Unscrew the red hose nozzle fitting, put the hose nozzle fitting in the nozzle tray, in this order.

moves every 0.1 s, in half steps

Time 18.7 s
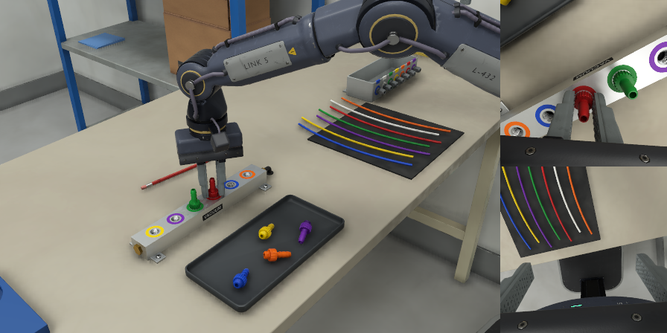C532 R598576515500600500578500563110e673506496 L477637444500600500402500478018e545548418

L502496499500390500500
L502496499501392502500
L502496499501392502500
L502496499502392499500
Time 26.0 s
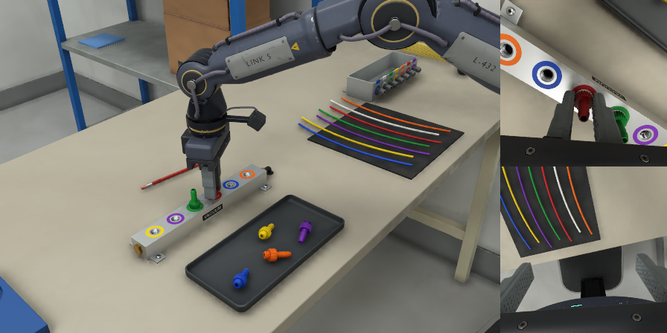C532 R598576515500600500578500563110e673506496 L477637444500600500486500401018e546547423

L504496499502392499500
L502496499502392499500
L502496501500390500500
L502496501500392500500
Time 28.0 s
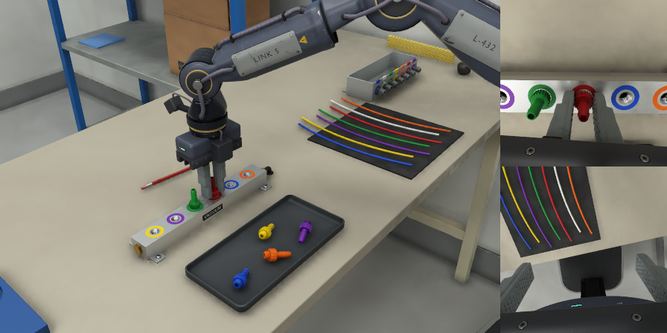C532 R598575515500600500578500563110e673506496 L477636445500600500576500565026e549547435

L502496499500570500500
L503500497498594501500
L504500499500604500500
L504498499500610500500
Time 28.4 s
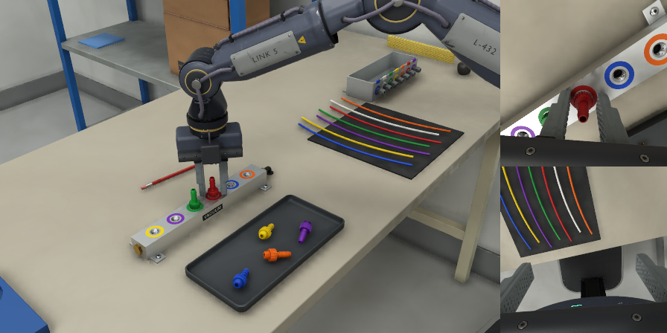C532 R598575515500600500578500563110e673506496 L477637445500600500599500512027e549546432

L502498499500610500500
L504498499498610501500
L504498499498610501500
L502498499500608500500
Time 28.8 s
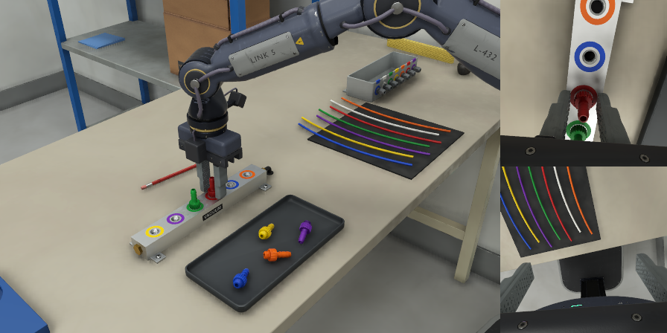C532 R598575515500600500578500563110e673506496 L477637444500600500577500436027e548546428

L502498499500608500500
L502498499500608500500
L504498499498606501500
L504496499498608501500
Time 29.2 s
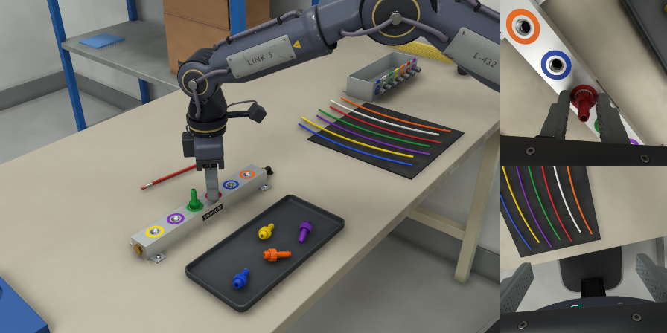C532 R598575515500600500578500563110e673506496 L477637444500600500497500400027e547546424

L504496499500610500500
L502498499500608500500
L502498499500610500500
L502498501500610500500
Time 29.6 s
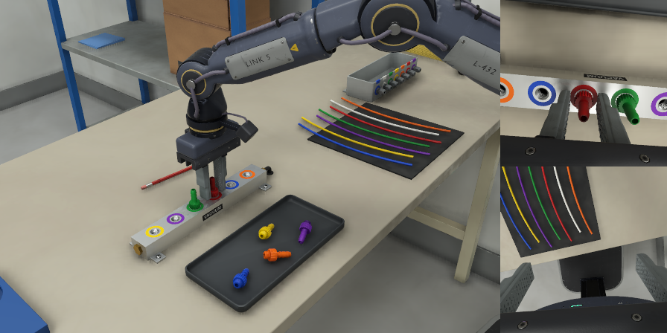C532 R598575515500600500578500563110e673506496 L477637444500600500426500433027e546547420

L502498499498608501500
L502498499499608502500
L502496499500608500500e493512477
L504496499500610500500
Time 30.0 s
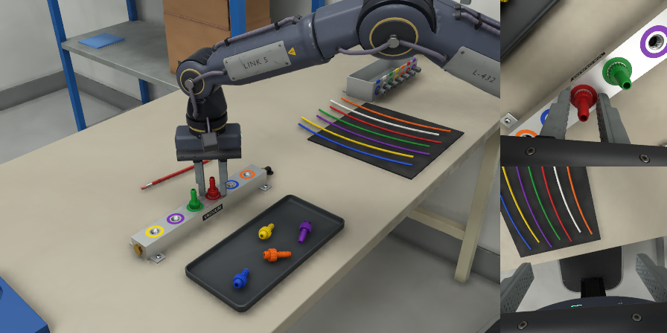C532 R598575515500600500578500563110e673506496 L477637444500600500400500507027e545548416

L504498499500610500500
L502498501500610500500
L502498499500610500500
L502498499501604502500
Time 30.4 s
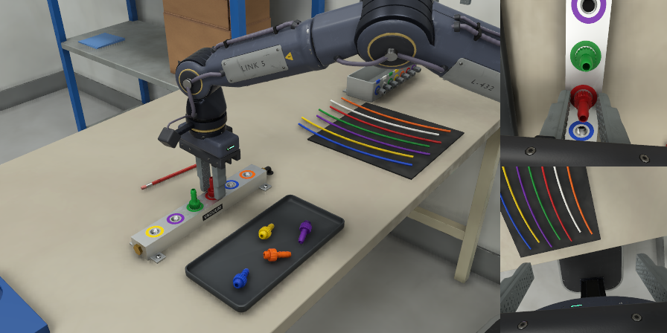C532 R598575515500600500578500563110e673506496 L477637444500600500436500577027e544550413

L504498499501586502500
L502498501500566500500
L502498501498536501500
L504498499500512500500
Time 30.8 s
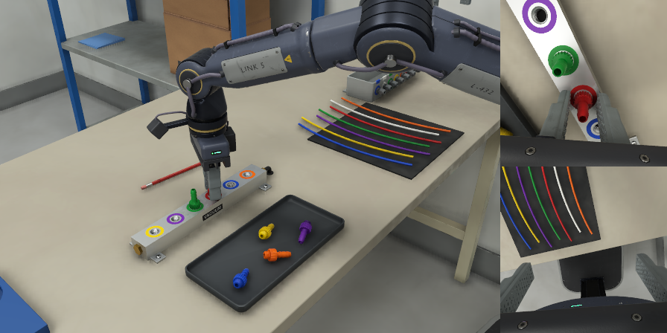C532 R598575515500600500578500563110e673506496 L477637445500600500471500596027e543551411

L504496499
hold
L502498499500500500482
L502498499500498500500
L502498499500492500500
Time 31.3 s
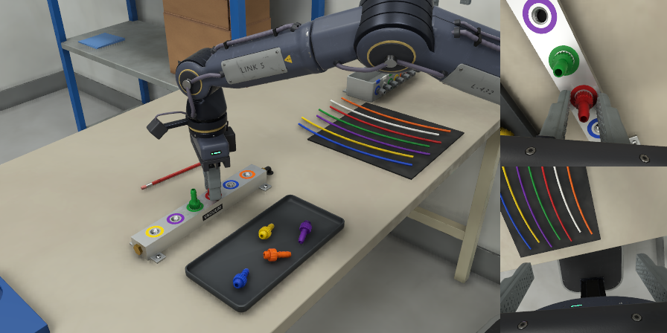C532 R598575515500600500578500563110e673506496 L477637444500600500471500596027e543551411

L502496499501478502500
L502496499501460502500
L502496499500430500500
L502496499500406500500
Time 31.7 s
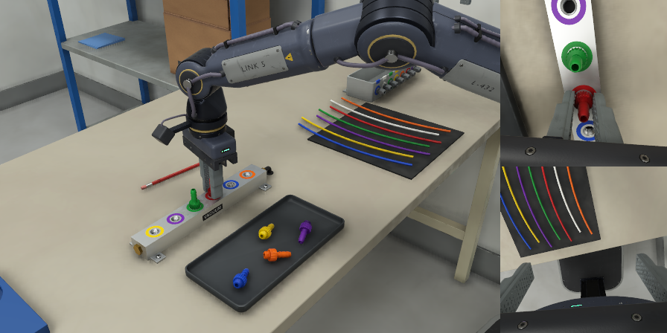C532 R598575515500600500578500563110e673506496 L477637444500600500437500577018e544550412

L502496501500392500500
L502496501500390500500
L502496501500392500500
L502496499500392500500
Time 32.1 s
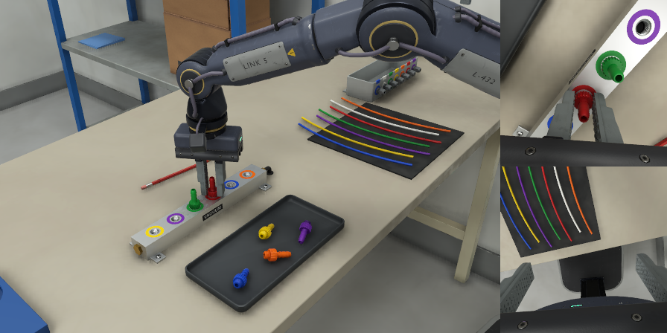C532 R598575515500600500578500563110e673506496 L477637444500600500400500507018e545549416

L502496499500390500500
L502496499500392500500
L502496499501390502500
L502496499501392502500
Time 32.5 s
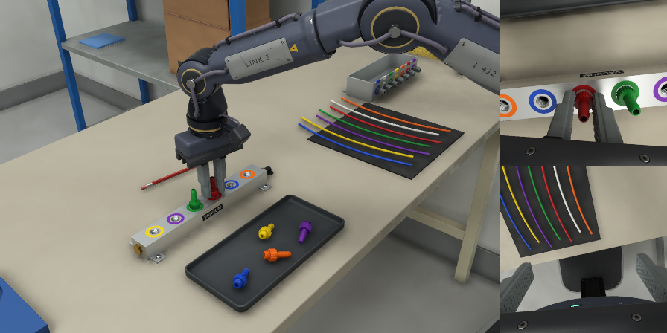C532 R598575515500600500578500563110e673506496 L477637444500600500425500434018e546547419

L502496499502390499500
L502496499502390499500
L502496499501392502500
L502496499501392502500
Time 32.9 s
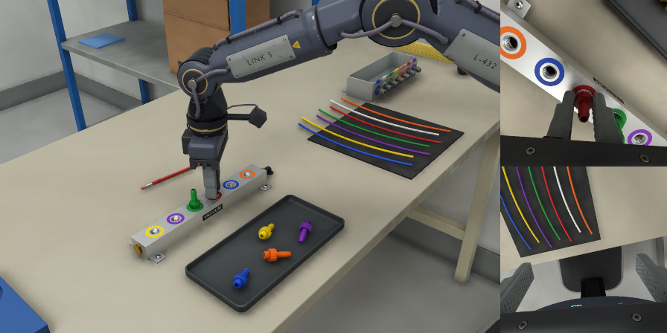C532 R598575515500600500578500563110e673506496 L477637444500600500497500400018e547546423

L502496499500390500500
L502496499500392500500
L502496499501394502500
L502496499501390502500
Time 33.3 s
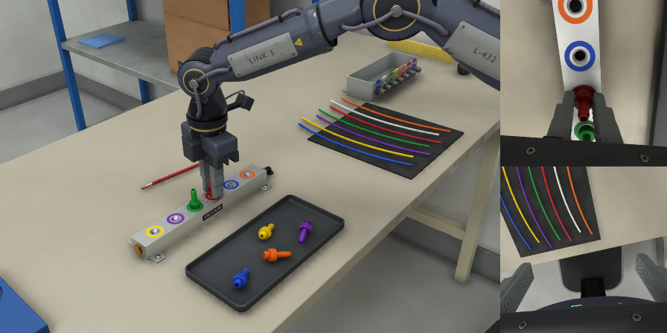C532 R598575515500600500578500563110e673506496 L477637444500600500569500428018e547546427

L502496499502388501500
L502496499502392501500
L502496499500392500500e502504512
L502494499500390500500
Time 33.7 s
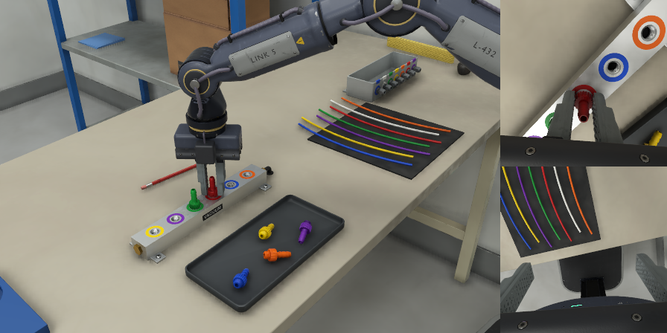C532 R598575515500600500578500563110e673506496 L477636444500600500600500500018e548546431

L502494499501390502500
L502494499500394500500
L502492499500412500500
L502492499500432500500
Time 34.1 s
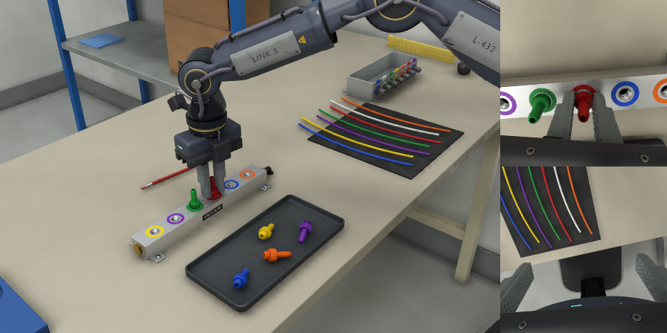C532 R598575515500600500578500563110e673506496 L477636444500600500576500565018e549547434

L502492499501462502500
hold
hold
L502494499500504500510
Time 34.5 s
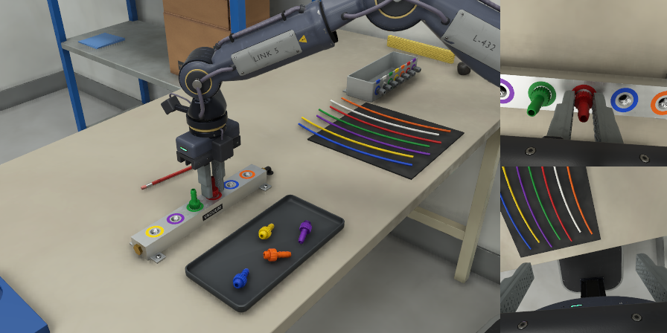C532 R598575515500600500578500563110e673506496 L477636444500600500568500573018e549547435

L502496499500508500509
L502496499500522500500
L502496499500540500500
L504498499500568500500
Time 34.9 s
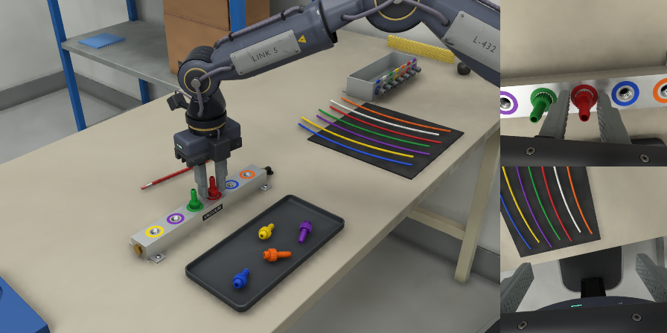C532 R598575515500600500578500563110e673506496 L477636444500600500583500556028e549547434

L504500501500594500500
L504500501500608500500
L504498501500610500500
L504498499500608500500
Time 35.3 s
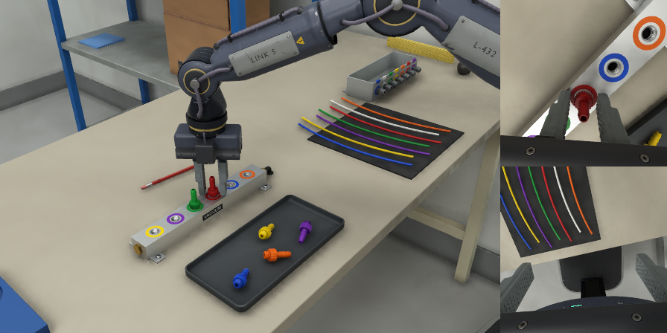C532 R598575515500600500578500563110e673506496 L477636444500600500598500481027e548546430

L502498499501608502500
L502498499501608502500
L504498499498606501500
L504498501498608501500
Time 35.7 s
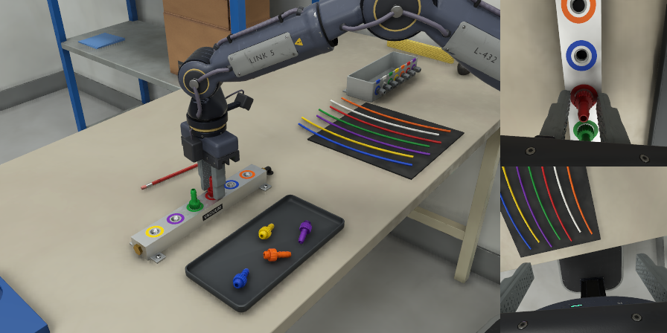C532 R598575515500600500578500563110e673506496 L477636444500600500563500423027e547546427

L502496499500610500500
L502496499500608500500
L502498499500608500500
L504498501498610501500
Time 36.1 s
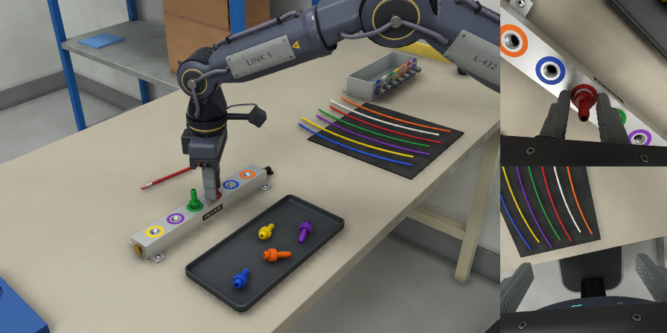C532 R598575515500600500578500563110e673506496 L477636445500600500488500401027e546546423

L504498499498610501500
L502496499500610500500
L502496499500610500500
L502498499500610500500
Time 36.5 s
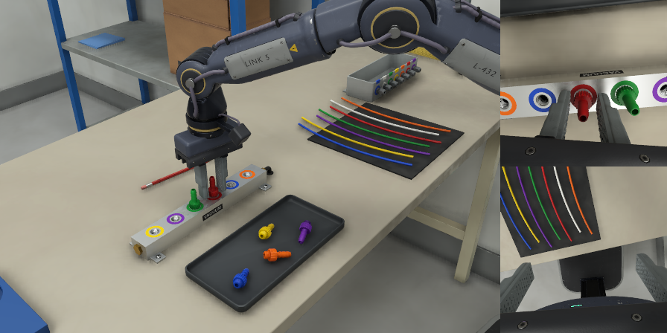C532 R598575515500600500578500563110e673506496 L477636444500600500414500449027e546547419

L502498501500610500500
L502498499498610501500
L504498499499608502500
L504498499500606500500
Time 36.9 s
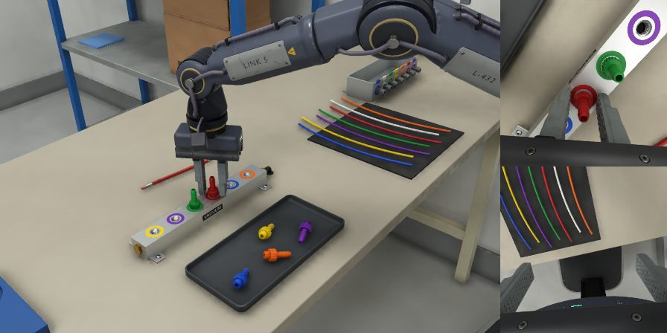C532 R598575515500600500578500563110e673506496 L477636444500600500404500527027e545548416

L502496499500608500500
L502498501500608500500
L504498501500606500500
L502498499500590500500
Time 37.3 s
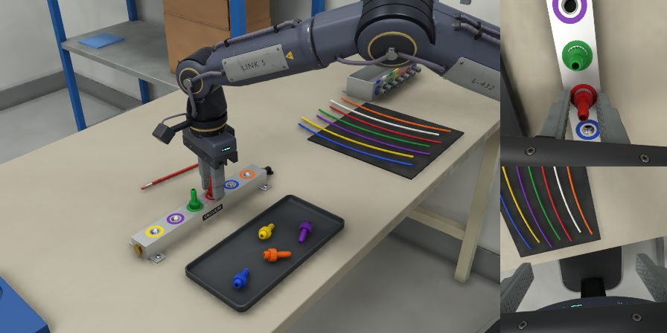C532 R598575515500600500578500563110e673506496 L477636445500600500450500587027e544550413

L502498499501566502500
L502498499501536502500
L504496499500514500500
hold
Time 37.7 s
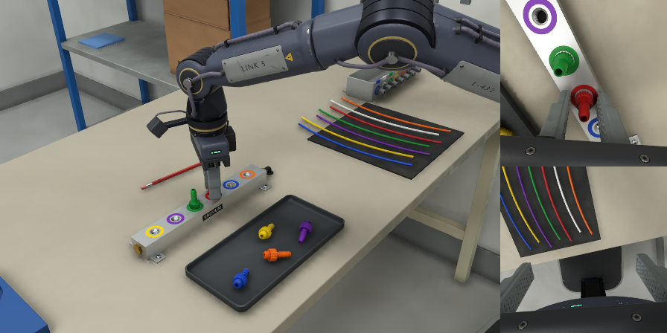C532 R598575515500600500578500563110e673506496 L477636444500600500472500596027e544550411

L502498501
hold
L502498501500498500482
L504498499500496500500
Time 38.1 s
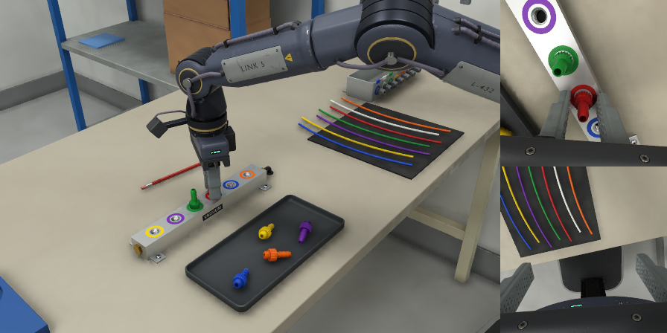C532 R598575515500600500578500563110e673506496 L477636445500600500471500596027e544551412

L504498499500492500500
L502496499500480500500
L502496499501462502500
L502496499501430502500e501498502
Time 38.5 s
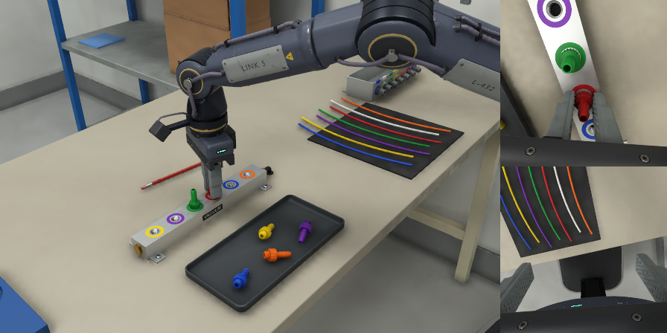C532 R598575515500600500578500563110e673506496 L477636444500600500451500587019e544550412

L502496499500406500500
L502496499500394500500
L502496499500392500500
L502496499500390500500
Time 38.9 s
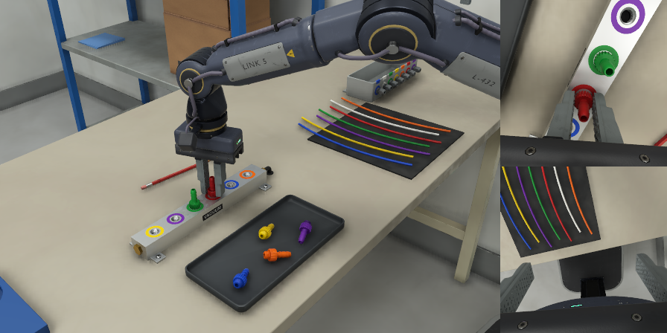C532 R598575515500600500578500563110e673506496 L477636444500600500404500528019e544549414

L502496499500392500500
L502496499501390502500
L502496499500392500500
L502496499500392500500
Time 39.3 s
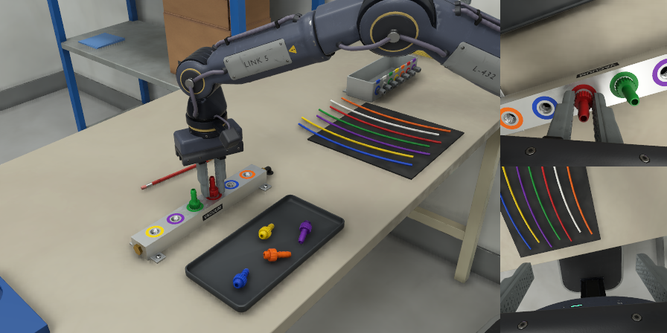C532 R598575515500600500578500563110e673506496 L477636444500600500413500450018e545548418

L502496499501390502500
L502496499501390502500
L502496499500390500500
L502496499500392500500
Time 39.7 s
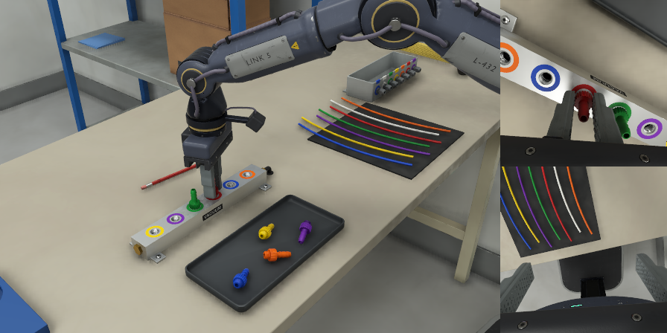C532 R598575515500600500578500563110e673506496 L477636444500600500476500403018e546547422

L502496499501392502500
L502496499501388502500
L502496499500390500500
L502496499502392499500
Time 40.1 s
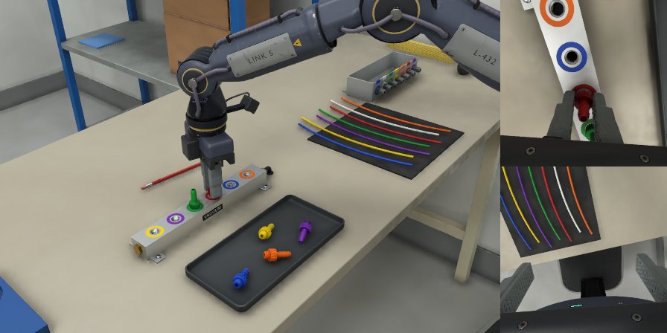C532 R598575515500600500578500563110e673506496 L477636444500600500546500411018e547546426

L502496499501392502500
L502496499501392502500
L502496499500390500500
L502496499500390500500
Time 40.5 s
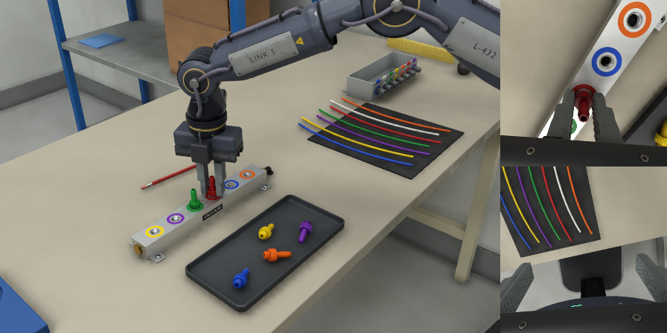C532 R598575515500600500578500563110e673506496 L477636444501600500598499480018e548546430

L502494499501392502500
L502494499501390502500
L502494499501394502500
L502492501500412500500
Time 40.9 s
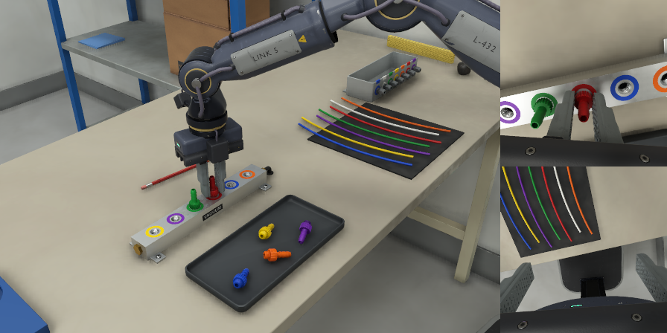C532 R598575515500600500578500563110e673506496 L477636444500600500583500555018e549546434

L502492499500434500500
L502492499501464502500
L502492499501488502500
hold
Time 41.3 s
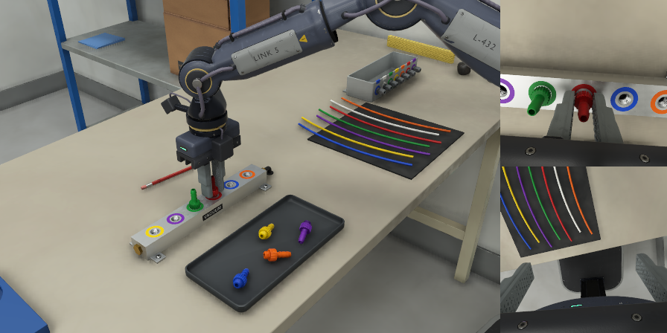C532 R598575515500600500578500563110e673506496 L477636444500600500569500573018e549547435

hold
L502494499500502500510
L502496499500506500509
L502496499501520502500
L502496499501540502500
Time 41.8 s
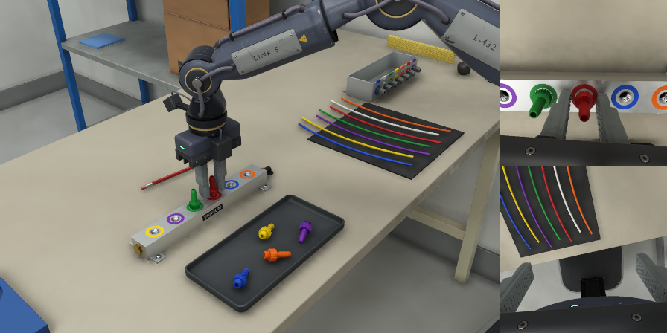C532 R598575515500600500578500563110e673506496 L477636444499600501576500565028e549547435

L504498501498570501500
L504500501498596501500
L504500499500608500500
L503500497499610498500
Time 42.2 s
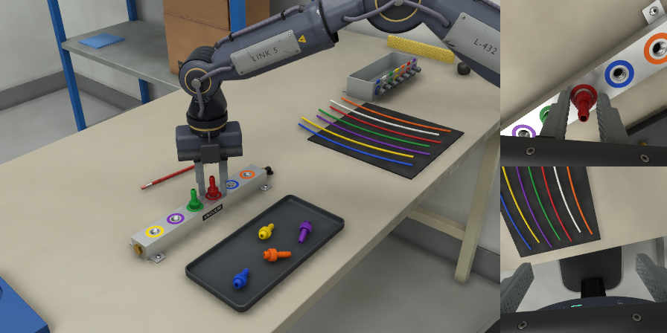C532 R598575515500600500578500563110e673506496 L477636444500600500600500502027e549546432

L502498499498610501500
L502498501498610501500
L504496501500608500500
L504498499500608500500
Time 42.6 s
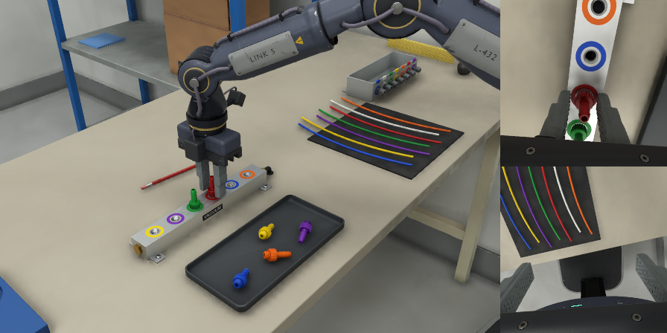C532 R598575515500600500578500563110e673506496 L477636445500600500577500436027e548546428

L504498499500608500500
L502498499500610500500
L502496499500610500500
L502496499498608501500
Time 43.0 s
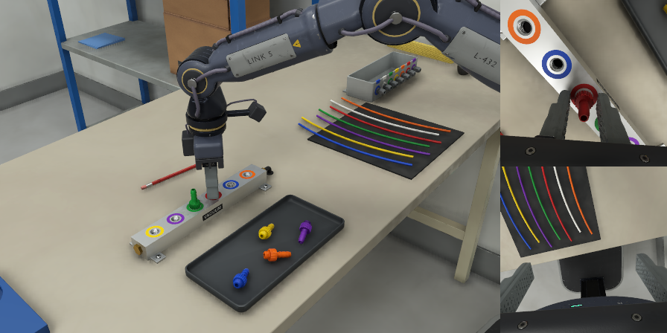C532 R598575515500600500578500563110e673506496 L477636445500600500508500400027e547546424

L504498499498610501500
L504498499500608500500
L502498499500608500500e493510475
L502496501500610500500
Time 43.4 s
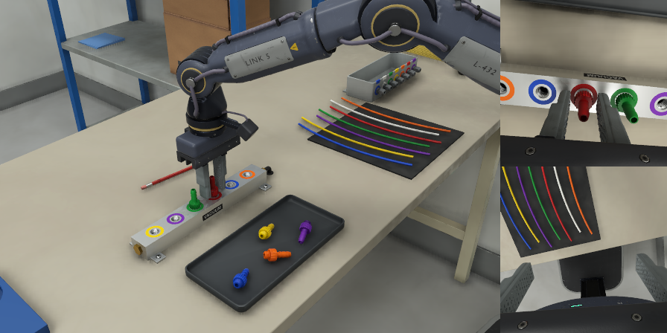C532 R598575515500600500578500563110e673506496 L477636444500600500426500432027e546547420

L502498499500610500500
L502498499500610500500
L502498499501608502500
L504496499499608502500
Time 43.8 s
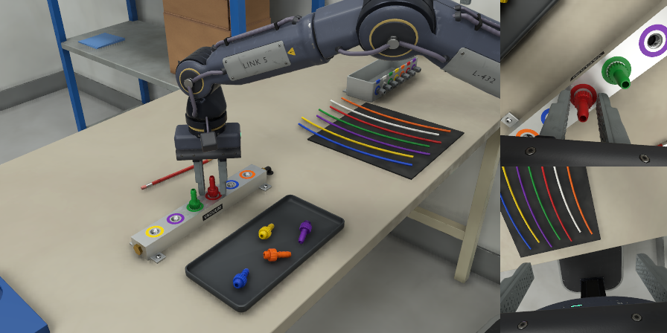C532 R598575515500600500578500563110e673506496 L477636444500600500400500506027e545548416

L504496499498608501500
L504498501500610500500
L502500499500608500500
L502498499500606500500
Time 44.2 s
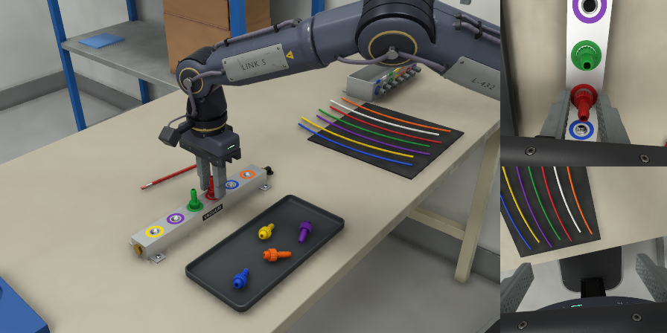C532 R598575515500600500578500563110e673506496 L477636444500600500436500577027e544550413

L502498499500588500500
L502498499501566502500
L502496501501538502500
L504496501
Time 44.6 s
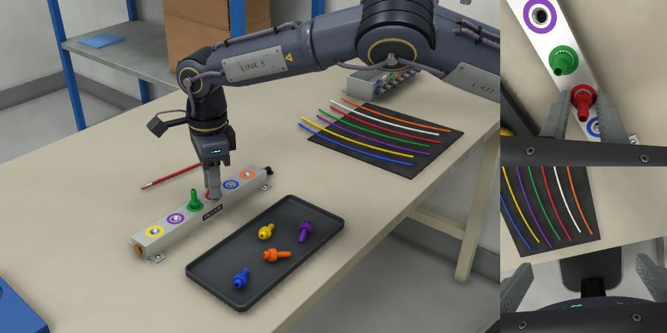C532 R598575515500600500578500563110e673506496 L477636445500600500471500596027e544551411

L504498499
hold
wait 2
L502498499500498500482
L502498499500492500500
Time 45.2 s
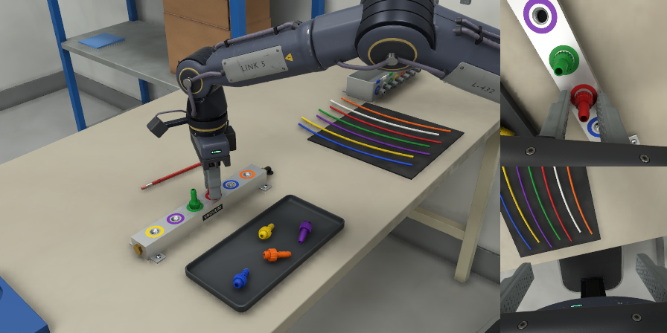C532 R598575515500600500578500563110e673506496 L477636444500600500471500596027e544551411

L502496501500478500500
L502496501500460500500
L502496501500432500500
L502496501500406500500
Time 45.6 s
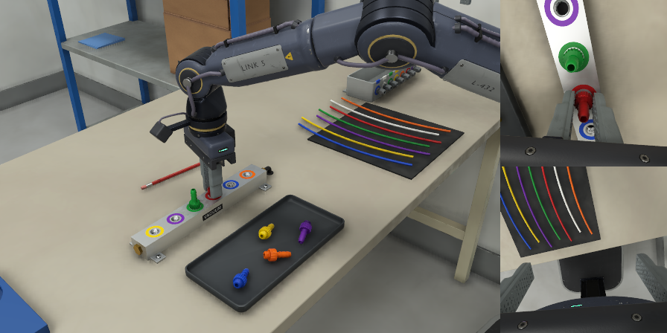C532 R598575515500600500578500563110e673506496 L477636444500600500443500582018e544550412

L502496501500396500500
L502496501500392500500
L502496501500390500500
L502496501501390502500
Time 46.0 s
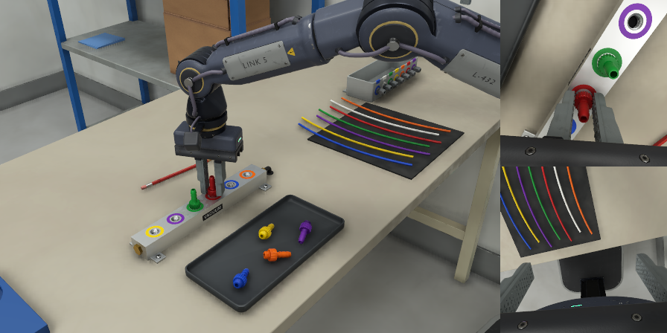C532 R598575515500600500578500563110e673506496 L477636444500600500402500518018e545549416

L502496501501390502500
L502496501502390499500
L502496501502390499500
L502496501501392502500
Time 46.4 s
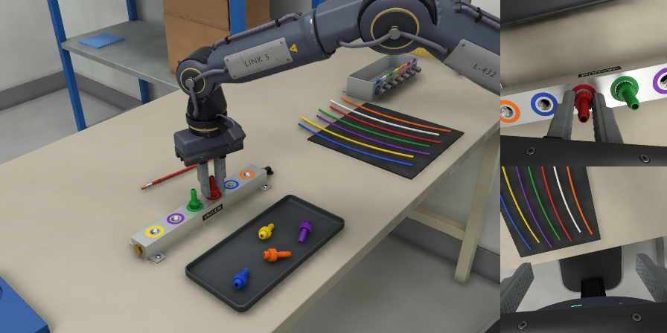C532 R598575515500600500578500563110e673506496 L477636444500600500419500442018e546547419

L502496501501390502500
L502496499502392499500
L500496500502392499500e503502510
L500496500501392502500
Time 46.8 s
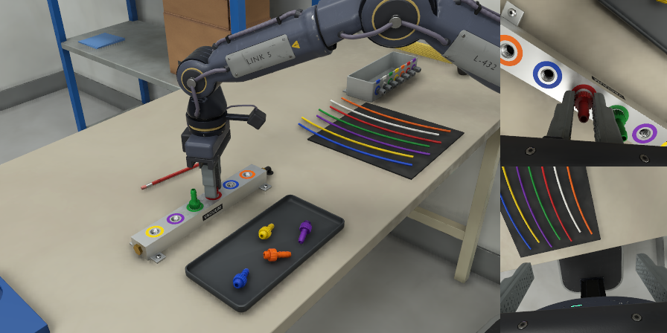C532 R598575515500600500578500563110e673506496 L477636444500600500486500401018e546546423

L500496500501390502500
L500496500501388502500
L502496499501392502500
L502496499501392502500
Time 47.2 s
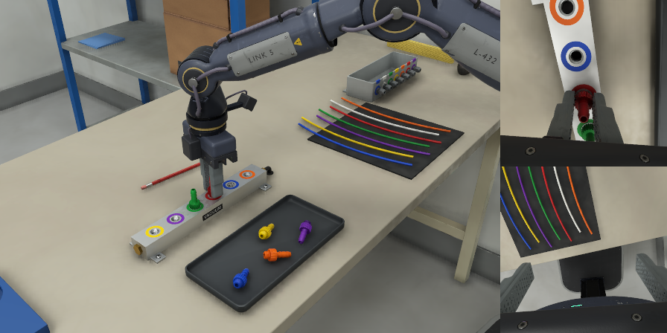C532 R598575515500600500578500563110e673506496 L477636444500600500554500416018e547546427

L502496499502392501500
L502496499501390502500
L502496499500390500500
L502494499500392500500
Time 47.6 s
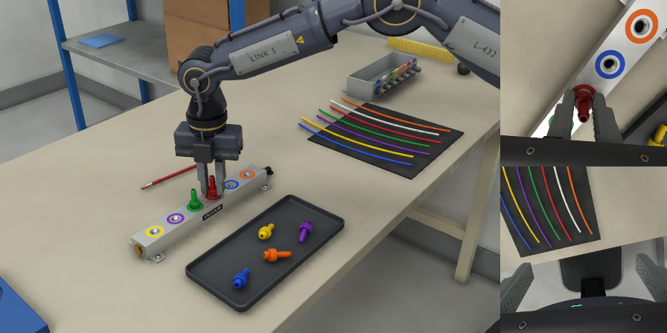C532 R598575515500600500578500563110e673506496 L477636445500600500600500490018e548546431

L502494499501390502500
L502492499501396502500
L502494499500412500500
L504498499500432500500
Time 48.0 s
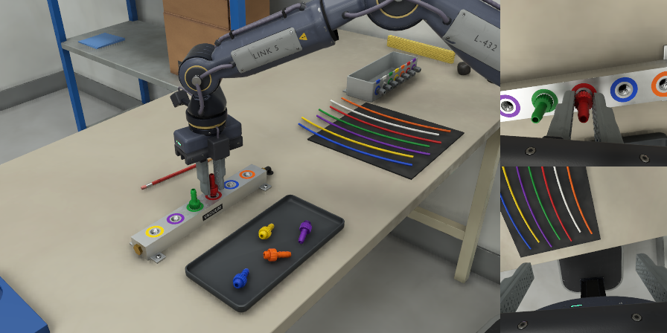C532 R598575515500600500578500563110e673506496 L477635445500600500584500555018e549546434

L504498499500464500500
L502496499500488500500
L502498499500498500500
hold
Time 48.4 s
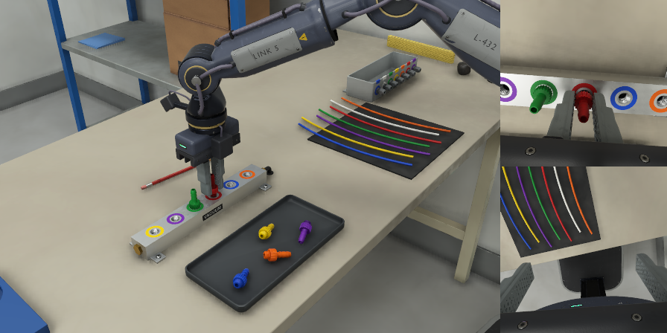C532 R598575515500600500578500563110e673506496 L477635444500600500568500573018e549547435

L504496501
L504486499
L503476497
L507462488
